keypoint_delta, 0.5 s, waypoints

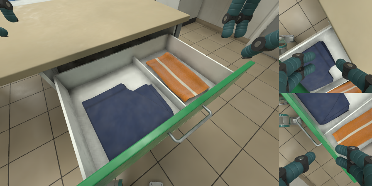R 167 90 174, 0 100 10, -1 -10 100, 34, tips 0 -26 146, 12 25 147, -12 25 147. L -273 90 239, 1 100 10, 0 -10 100, 34, tips 0 26 146, 12 -25 147, -12 -25 147. Base. Head 0 54. Camera 424, 0 81 58, 100 0 0

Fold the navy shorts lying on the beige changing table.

R500500500500501496500500505t500500500i500501500m500500500 L500500500500500505500501496t500500500i500500500m500500500 B453580502 E500499
